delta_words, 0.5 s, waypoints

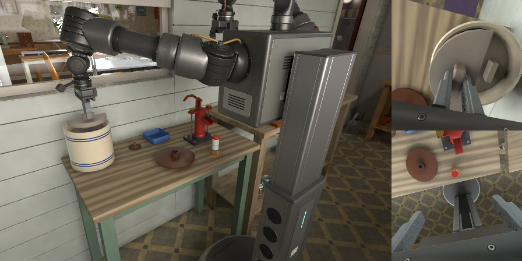R 119 121 1048, 0 100 0, 79 0 61, 110. L -436 373 921, 1 100 0, -63 1 78, 16. Base. Camera 617, 1 42 91, 100 -3 0

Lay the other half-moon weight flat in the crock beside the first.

R right 1 up 1 near 1 tipaway 0 L left 5 up 1 away 6 tipaway 0 close 16 B500500500
